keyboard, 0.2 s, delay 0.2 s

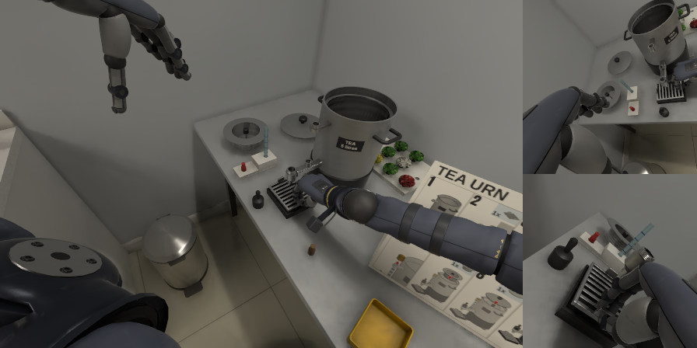R 115 546 429, -14 94 30, -51 -33 80, 1, tips 15 38 123, 24 54 125, 6 53 126, -10 43 56, -22 42 51. L -154 153 327, 0 100 0, -50 0 -87, 96, tips 15 12 123, 21 -106 124, 4 -106 125, -13 -107 122, -28 -104 102. Base. Camera 601, 0 71 70, 100 0 0

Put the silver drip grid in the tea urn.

R> f6 x1
